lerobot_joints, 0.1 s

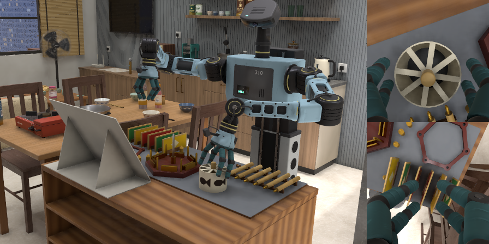R joints 70 85 -47 119 97 -101 105, 404 -354 239, 16 6 -98, 33 -94 0, 24, tips 19 -20 131, 19 20 131, -19 20 131, -19 -20 131. L joints 75 45 -82 103 67 -74 129, 537 139 79, 32 -12 -94, -35 -94 0, 106, tips 18 61 131, 19 -61 131, -19 -61 131, -19 61 131. Torso joints 694. Base. Camera 1582 962 590, -71 -66 -25, -68 73 2
{"right_j1.pos": 69.6, "right_j2.pos": 85.0, "right_j3.pos": -46.8, "right_j4.pos": 119.3, "right_j5.pos": 97.2, "right_j6.pos": -101.0, "right_j7.pos": 105.4, "right_grip.pos": 21, "right_thumb_x.pos": 18.6, "right_thumb_y.pos": -20.0, "right_thumb_z.pos": 131.2, "right_index_x.pos": 18.6, "right_index_y.pos": 20.2, "right_index_z.pos": 131.2, "right_middle_x.pos": -18.6, "right_middle_y.pos": 20.0, "right_middle_z.pos": 131.1, "right_ring_x.pos": -18.6, "right_ring_y.pos": -19.6, "right_ring_z.pos": 131.1, "left_j1.pos": 75.1, "left_j2.pos": 44.9, "left_j3.pos": -81.7, "left_j4.pos": 103.5, "left_j5.pos": 66.7, "left_j6.pos": -74.2, "left_j7.pos": 129.3, "left_grip.pos": 95, "left_thumb_x.pos": 18.5, "left_thumb_y.pos": 61.3, "left_thumb_z.pos": 131.1, "left_index_x.pos": 18.6, "left_index_y.pos": -60.6, "left_index_z.pos": 130.9, "left_middle_x.pos": -18.6, "left_middle_y.pos": -61.1, "left_middle_z.pos": 130.8, "left_ring_x.pos": -18.6, "left_ring_y.pos": 60.6, "left_ring_z.pos": 130.9, "t1.pos": 694.0, "forward.pos": 0.0, "left.pos": 0.0, "turn_left.pos": 0.0}

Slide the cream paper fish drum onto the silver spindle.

{"right_j1.pos": 69.6, "right_j2.pos": 85.0, "right_j3.pos": -46.8, "right_j4.pos": 119.4, "right_j5.pos": 97.2, "right_j6.pos": -101.0, "right_j7.pos": 105.4, "right_grip.pos": 22, "right_thumb_x.pos": 18.6, "right_thumb_y.pos": -20.6, "right_thumb_z.pos": 131.2, "right_index_x.pos": 18.6, "right_index_y.pos": 20.9, "right_index_z.pos": 131.1, "right_middle_x.pos": -18.6, "right_middle_y.pos": 20.7, "right_middle_z.pos": 131.1, "right_ring_x.pos": -18.6, "right_ring_y.pos": -19.7, "right_ring_z.pos": 131.0, "left_j1.pos": 74.0, "left_j2.pos": 44.7, "left_j3.pos": -82.3, "left_j4.pos": 103.0, "left_j5.pos": 65.5, "left_j6.pos": -72.8, "left_j7.pos": 129.5, "left_grip.pos": 95, "left_thumb_x.pos": 18.5, "left_thumb_y.pos": 60.7, "left_thumb_z.pos": 131.0, "left_index_x.pos": 18.6, "left_index_y.pos": -61.0, "left_index_z.pos": 130.8, "left_middle_x.pos": -18.6, "left_middle_y.pos": -60.8, "left_middle_z.pos": 130.7, "left_ring_x.pos": -18.6, "left_ring_y.pos": 61.0, "left_ring_z.pos": 130.8, "t1.pos": 694.1, "forward.pos": -0.2, "left.pos": -0.1, "turn_left.pos": 0.0}
